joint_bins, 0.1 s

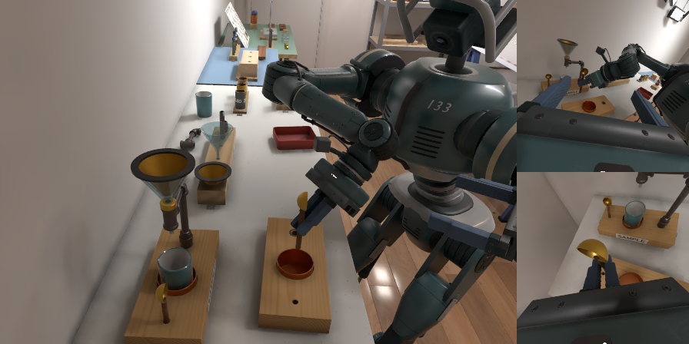R joints 99 -4 -92 96 -127 94 98, 474 114 218, 72 1 -70, 2 -100 0, 9. L joints 8 40 43 125 -56 86 -25, 331 283 344, 40 -92 -7, -91 -40 6, 110. Torso joints 373. Base. Camera 796 559 669, -39 -75 -53, -90 44 3

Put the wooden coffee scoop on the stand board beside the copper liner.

122 118 122 115 122 123 131 1 128 128 128 128 128 128 128 255 128 128 128 128
